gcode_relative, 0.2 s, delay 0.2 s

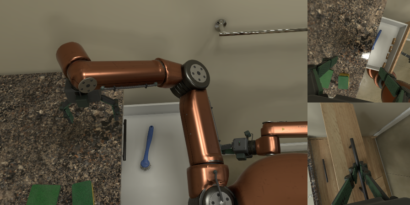R 505 128 38, 26 84 -48, 0 -50 -87, 11. L 421 580 452, 0 0 -100, 0 -100 0, 138. Camera -136 379 1215, 63 0 -78, -5 -100 -4

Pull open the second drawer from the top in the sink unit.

T1 G91 G1 X0.0 Y-20.7 Z0.0 A0.0 B0.0 C0.0 S0.0
T2 G91 G1 X-0.1 Y0.0 Z0.0
